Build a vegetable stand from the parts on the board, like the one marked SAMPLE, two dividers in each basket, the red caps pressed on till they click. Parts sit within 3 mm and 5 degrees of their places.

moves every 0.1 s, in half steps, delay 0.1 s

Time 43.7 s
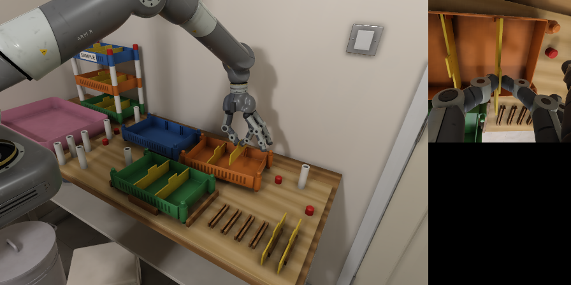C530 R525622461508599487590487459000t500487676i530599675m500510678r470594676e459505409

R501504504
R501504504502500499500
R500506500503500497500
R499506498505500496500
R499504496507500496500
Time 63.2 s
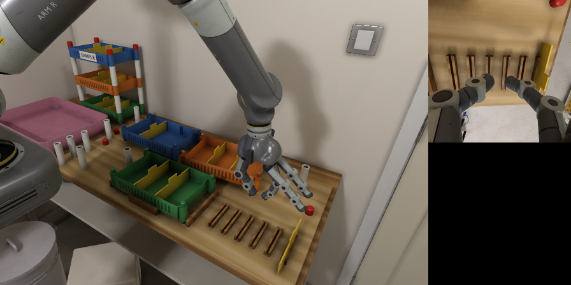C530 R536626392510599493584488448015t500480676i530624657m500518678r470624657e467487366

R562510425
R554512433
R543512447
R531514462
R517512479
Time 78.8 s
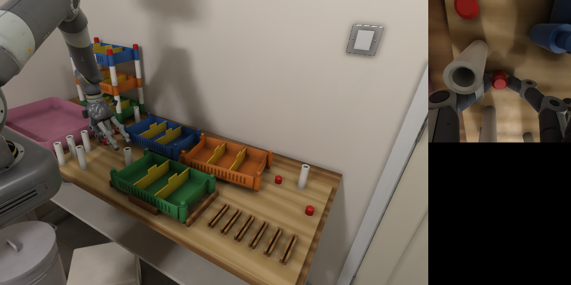C530 R384650506505600496584493447020t500477675i530615664m500520678r470611668e399511441

Ri500492505r500497502
R500498500i500492505r500494504
R500486500i500492505r500495503
R501470498i500492505
R507450496i500492504r500498501
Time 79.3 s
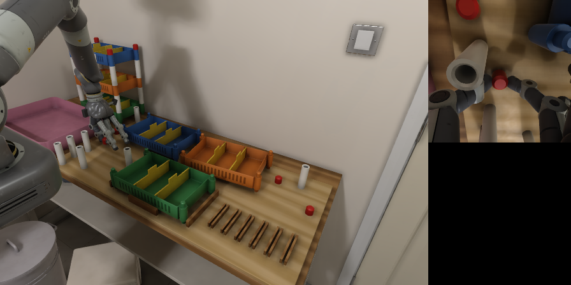C530 R384646506505600496584494446020t500477675i530603672m500520678r470605672e399508440

R515436494i500493504r500497501
R528430490e524452473
R543434484i500496502r500496502
R564448476i500498501r500495502
R577462470
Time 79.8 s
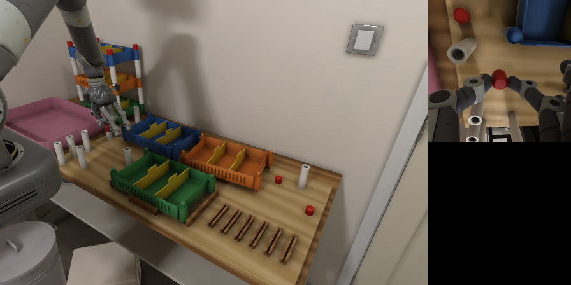C530 R394629502505600497584494447020t500477675i530595676m500520678r470600674e406495432

R588472467i500499500r500496502
R596478465
R598482465e553478467
R598482463e553480467
R598482463e547480466
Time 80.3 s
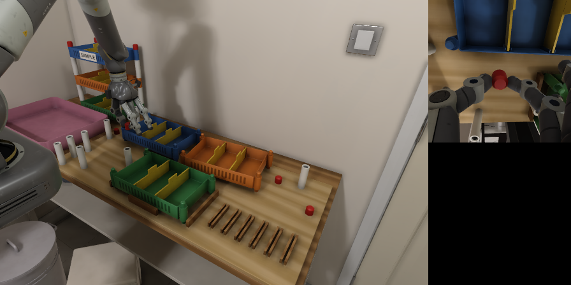C530 R420623492505600497584494447020t500478675i530594677m500520678r470596676e419487422

R598482463e545482467
R598482463
R598482465
R594482466
R590484465
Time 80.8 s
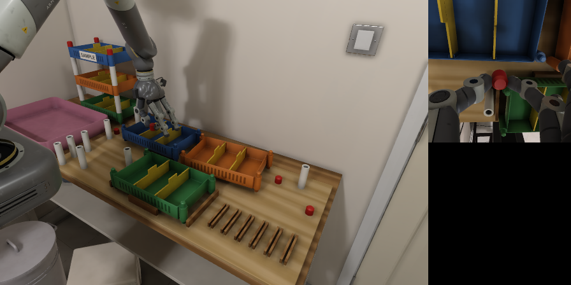C530 R448618482505600497584494447020t500478675i530594676m500520678r470596676e431482412

R579490470
R564496476
R547506483
R534516488e526514495
R519526493e521518502
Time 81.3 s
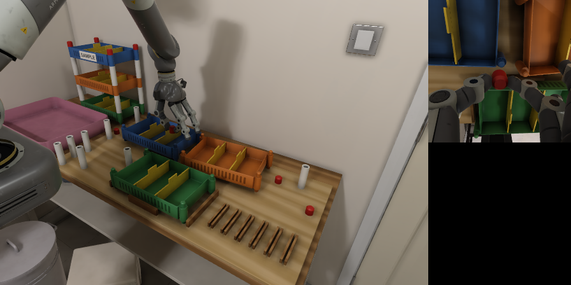C530 R464618476505600496584494447020t500478675i530594676m500520678r470596676e438483408

R507530496e511516509
R500518500e502510508
R498506501e499504504
Re499500502
hold
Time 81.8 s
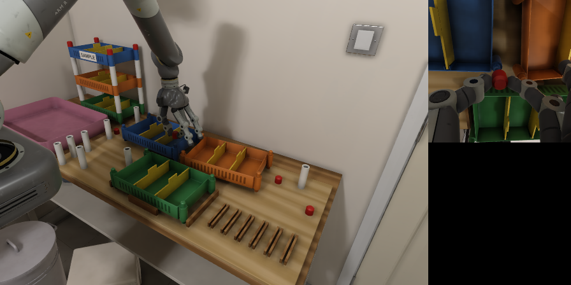C530 R465622475505600496584493447020t500478675i530594676m500520678r470596676e440486409

R498502501
R496516501
R496530501
R498528501502500501500
R500518500
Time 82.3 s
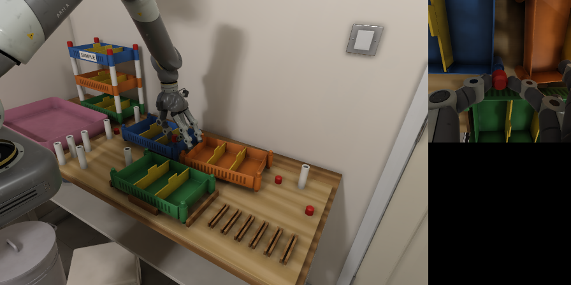C530 R464627476505600497584494446020t500478675i530594676m500520678r470596676e440488411

R499514498
R499516498
R500516500
R502514499
R500512500
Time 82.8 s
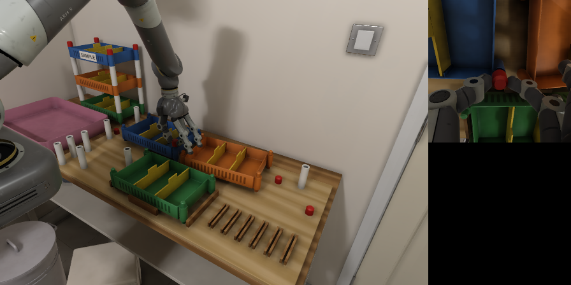C530 R464632476505600497584495446020t500478675i530594676m500520678r470596676e441490413

R500510500
R500506500
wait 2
Rt500503499m500495498
Rt500501500m500499500
Rt500498500m500501500
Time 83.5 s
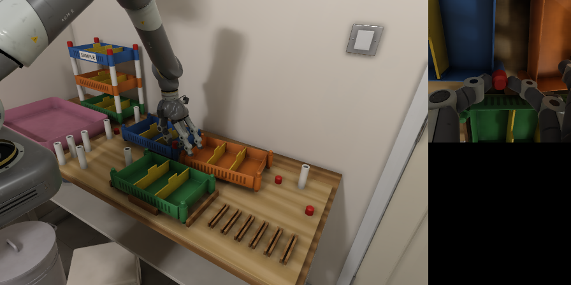C530 R464633476505600497584495446020t500477675i530594676m500521678r470596676e442491413

R500500500t500497500m500503500
Rt500496500m500503500
hold
Ri500511494m500502500r500511494
Ri500519489r500517490
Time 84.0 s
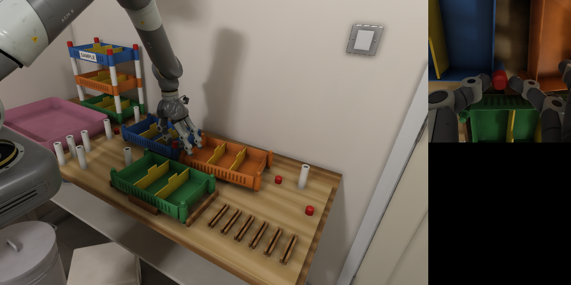C530 R464633476505600497584495446028t500473676i530594676m500524678r470596676e442491413

R500494500t500498500i500520488m500503500r500517490
R500486500t500498500i500518488r500516489
R501470498t500498500i500513491r500513490
R507450494i500508494
R517452487497500497500i500504497r500505495
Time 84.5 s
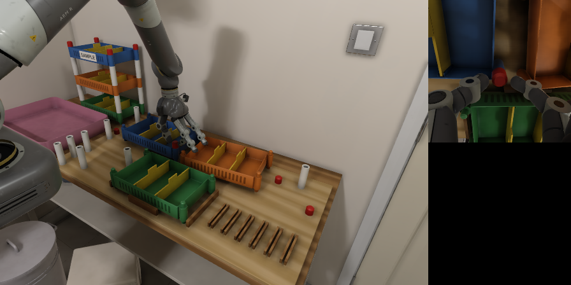C530 R464628475505600497584495446033t500471676i530622659m500527678r470621660e440487410

R531480477493500491500
R530506481493500491500i500501499r500502498
R516516491495500495500
R504518499
R498518501i500502498
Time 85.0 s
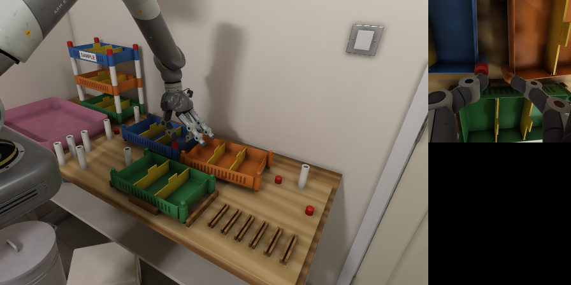C530 R470626471510599493584488447033t500471676i530623658m500527678r470625656e439487411

R500516500
R501522498500500500500t500498501
R501526498t500497502
R503526497t500496502e508516508
R505528496t500494503
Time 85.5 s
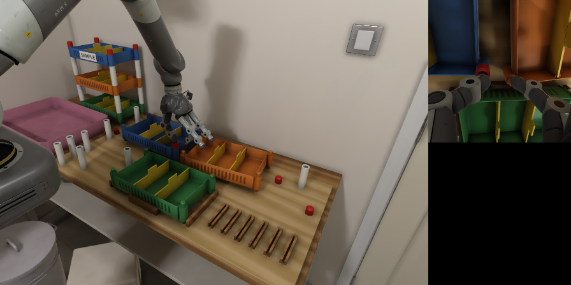C530 R469627472509599495584490447030t500474674i530623659m500527678r470625656e440488411

hold
Rt500492504
Rt500491504
Rt500490505
R505518496t500487505m500502500
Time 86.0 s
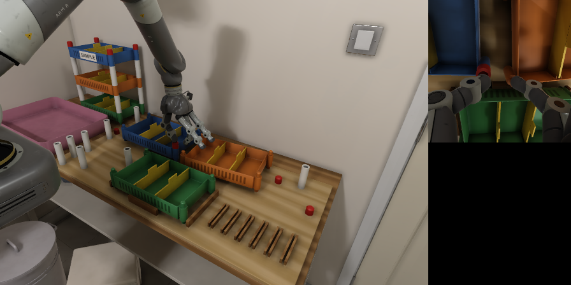C530 R470627472508600495584490447030t500474674i530623659m500527678r470625656e441488411

R503502497t500486505
R503480497t500486504
R502452499497498497500t500488503
R513436496499492496500t500499500
R531442491499486498500t500506498
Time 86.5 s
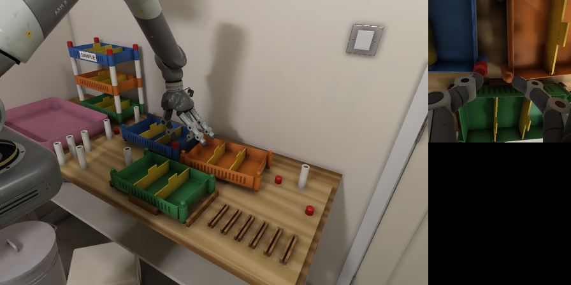C530 R471620471510599494585488448046t500460679i530623659m500529678r470625656e438483407

R548462487500480500500t500508497
R562480483498474501500
R571492478498468501500
R579500478500466500500e546512471
R582506475500464500500
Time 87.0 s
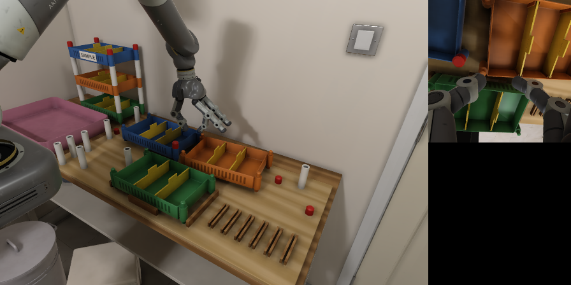C530 R487612467512599496595488471038t500468676i530623659m500529678r470625656e446482400

R582506475500464500500
R581506478502464499500
R581504478501466498500
R580504476499466498500
R581504478500464500500
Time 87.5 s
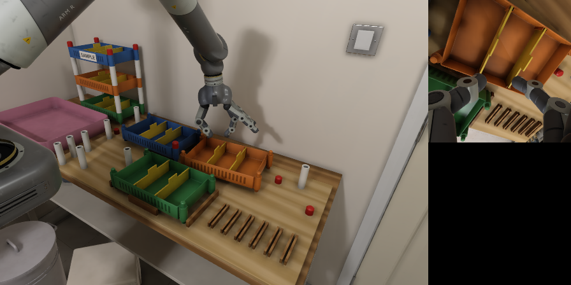C530 R510614460513599500599488505038t500468676i530623659m500529678r470625656e458488393

R580506476502464499500
R582506475501464498500e545534467
R581508478501464498500
R581510478500464500500
R581514478500464500500
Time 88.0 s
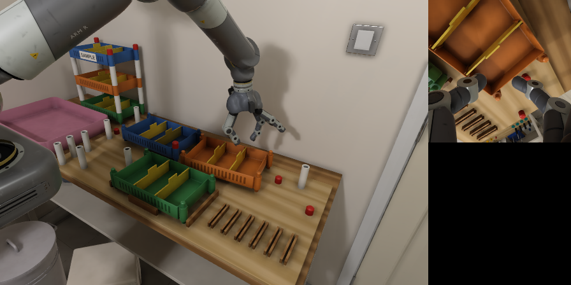C530 R533616454512599505591487539038t500468676i530623659m500529678r470625656e470499385

R582518475501464498500
R578530476501466498500
R575550479502468499500
R564566482500472500500
R548574487499478498500
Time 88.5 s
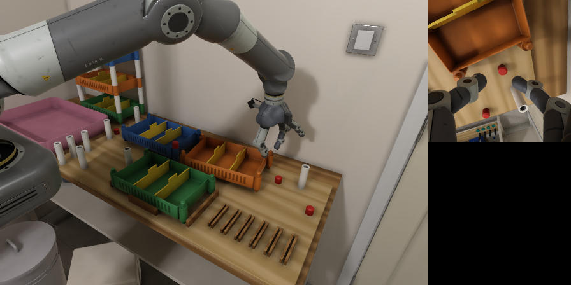C530 R554625447509599509573487567038t500468676i530623659m500529678r470625656e481519382

R529564492501486498500
R515548496501494498500
R508528500
R502512501499498498500
hold
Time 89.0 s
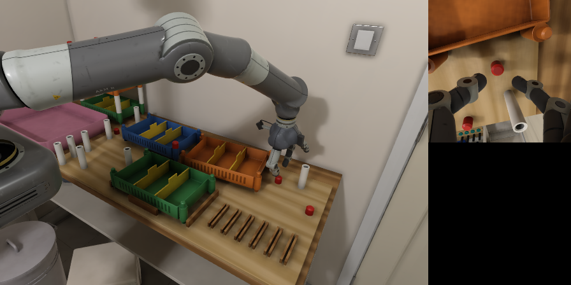C530 R561638446509599510567487573038t500468676i530623659m500529678r470625656e483530383

hold
R500524500
R500546500502502499500i500502498e508532498
R501548502t500503499i500501499m500495499r500498502e508536498
R502534501t500503500i500502498m500497500r500500501
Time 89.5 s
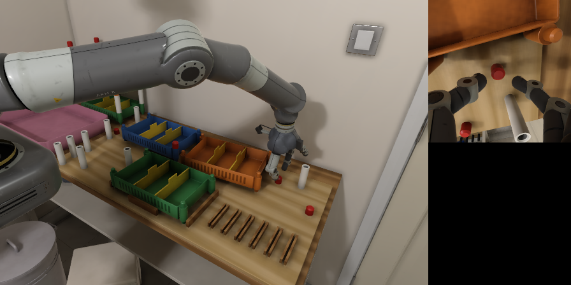C530 R561645446509599510567486573038t500468676i530622659m500529678r470625656e484535383

R499522502t500502500i500502498m500497500r500499501
R499514502t500505499i500499500m500494498r500495504
R500508500t500501500i500503497m500499500r500501500
Rt500503500i500503498m500496499r500499501
Rt500505499i500501500m500493498r500494505
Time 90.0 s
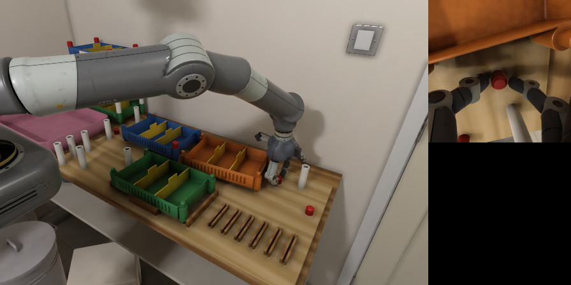C530 R561649446509599510567486573028t500472675i530619662m500524677r470622659e484538384

Ri500495504m500492498
Rt500506499i500492507m500492498r500492506
Ri500491507r500492506
Rt500506499i500494505m500493499r500492505
Ri500495503r500492505
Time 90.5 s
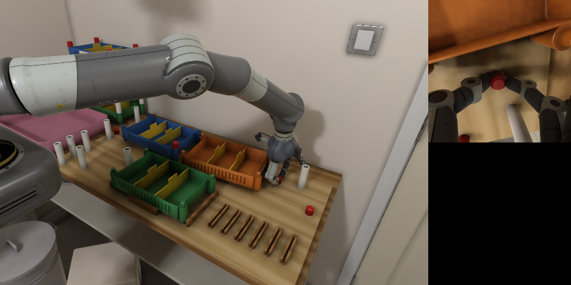C530 R561649446509599510567486573021t500475675i530612667m500519676r470612667e484538384

Rt500506499i500497502m500492498r500492505
Rt500507498i500495503r500492505
Ri500495503m500491497r500492505
Rr500493503
R500494500i500497502
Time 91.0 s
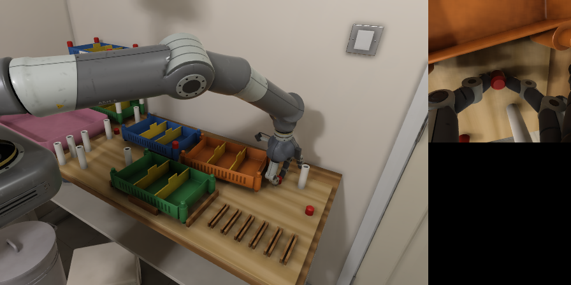C530 R561649446510599510567486573020t500475675i530605672m500519677r470600674e484538384

R500480500i500497502r500497501
R497460503i500498501r500498501
R490442507500502500500
R480428516500506500500
R466420528500508500500i500499500
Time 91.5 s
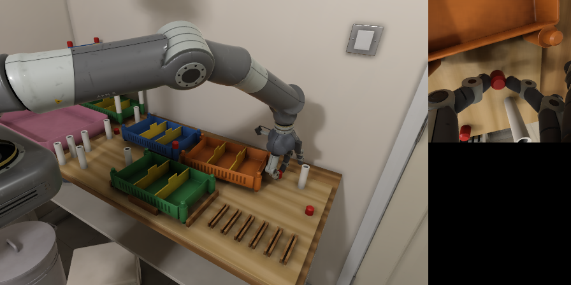C530 R559639447510599510568485572020t500475675i530601674m500519677r470595676e483527383

R454420538501512502500
R444428545499514502500i500498501
R434448554498516501500i500497501e470446525
R424470563500520500500e471458531
R421484566500522500500i500497501
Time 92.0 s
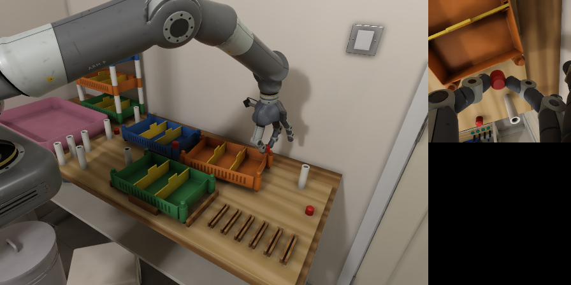C530 R544621460512599509577485562020t500475675i530598675m500519677r470595676e475510388

R419490566499522502500i500497501
R419490566499520502500
R419492566500520500500
R421490566500520500500
R419490566500520500500e462490544
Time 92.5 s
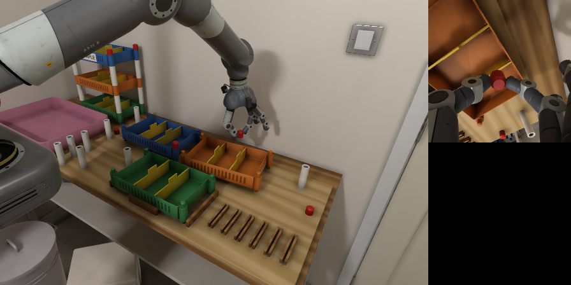C530 R522618478513599506588486545020t500475675i530595676m500519677r470595676e464504402

R421490566500520500500e462494544
R419492566500520500500e459498547
R421492566500522500500e457502547
R423492565500520500500e457506547
R431496557500518500500e462508542
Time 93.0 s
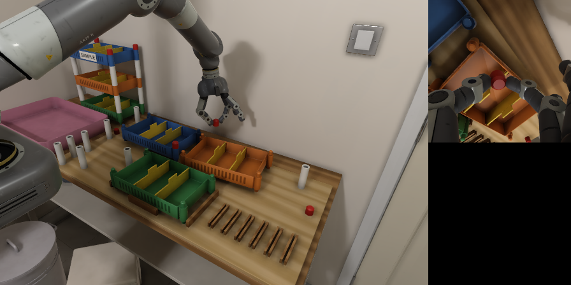C530 R499616497514599503596486526020t500475675i530595676m500519677r470595676e452504415

R442500547500514500500e468510536
R454506538500512500500e477514529
R466516528500508500500
R478526517500506500500
R491530507
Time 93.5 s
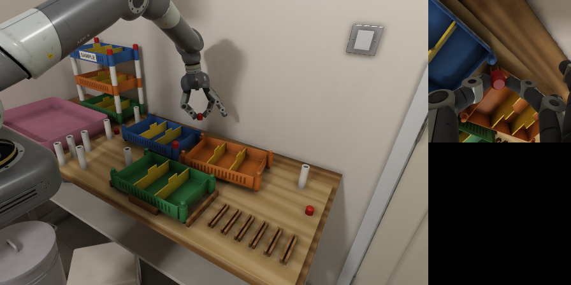C530 R486617507514599501598486515020t500475675i530595676m500519677r470595676e447507422

R498524501
R502512499
hold
R500498500
hold
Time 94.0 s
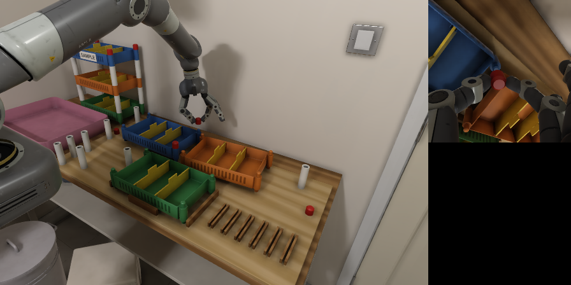C530 R485622508514599501598486513020t500475675i530595676m500519677r470595676e446510423

hold
R501518498
R501534496
R501532496
R499520498
R499514498
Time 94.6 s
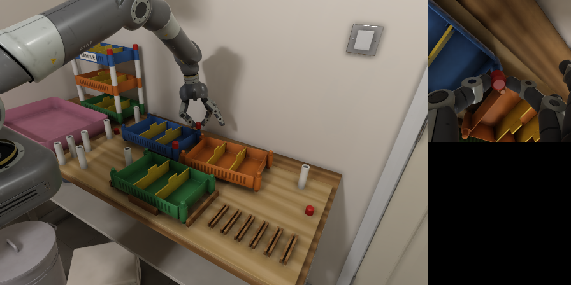C530 R485628508514599501598486513020t500475675i530595676m500519677r470595676e447513424

R500514500
R500516500
R500516500
R500514500
R500510500
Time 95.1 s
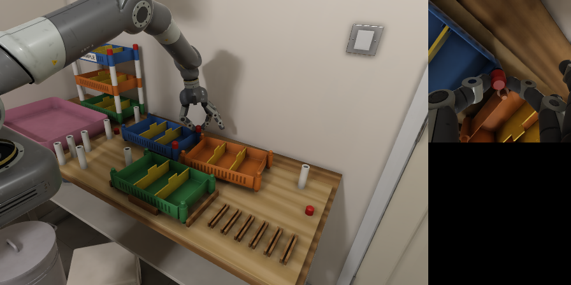C530 R485632508514599501598486513020t500476675i530595676m500519677r470595676e447515425

hold
R499502498
hold
hold
Rt500504499m500492497
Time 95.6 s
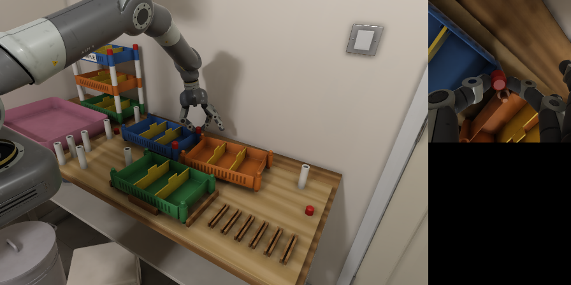C530 R485633508514599502598486513020t500476675i530595676m500519677r470595676e447515425

Rt500501500m500497499
Rt500499500m500501500
Rt500498500m500502500
Rt500498500m500502500
Rt500498500
R500498500t500497500m500502500
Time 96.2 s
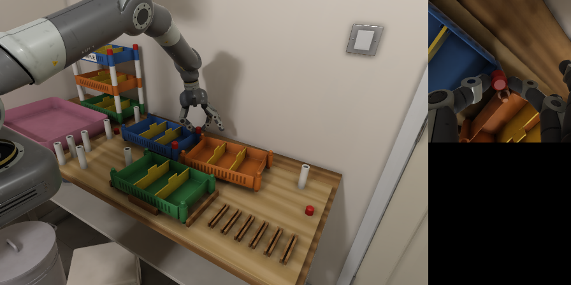C530 R485633507514599501598486513024t500474675i530595676m500522677r470595676e447515425

R500492500t500496500
R502480501t500497500i500505497m500503500r500505497
R506460500t500499501i500516492m500503501r500516491
R513448501i500517491m500503501r500517491
R527466501501500502500t500500501i500519488m500503501r500516490
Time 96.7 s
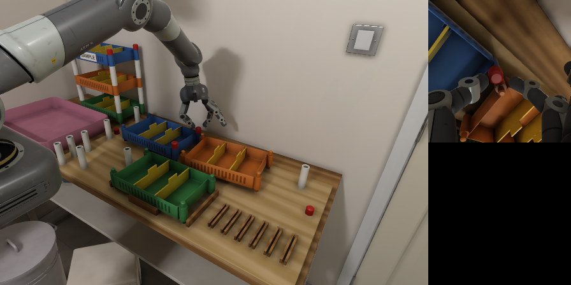C530 R487625508514599502598486513031t500471675i530608670m500525678r470608669e447511424

R540494503501500504500i500514489r500514490
R530514502499500504500t500499500i500511491r500512491
R509516502
R498516501i500504497r500504497
R498516501
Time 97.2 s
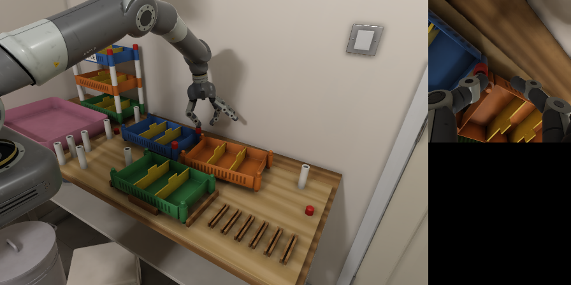C530 R492626508512599502598488513033t500471675i530624657m500527678r470624657e450516424

R500522500
R500528500r500501499
R502530499t500497502
R502532499
R504532499t500495503
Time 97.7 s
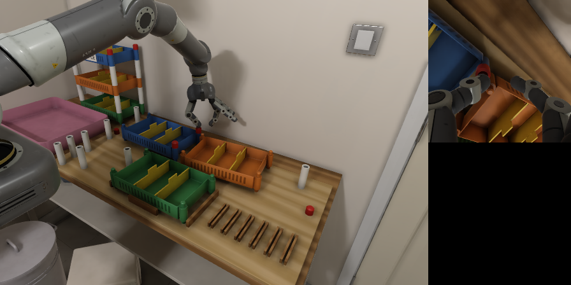C530 R492627508511599502599489513030t500474674i530625657m500527678r470623658e450518424

Rt500494504
Rt500493504
Rt500492504
R504528499t500489504m500502500
R504514499t500489504
R504496499t500488504m500502500e500490494
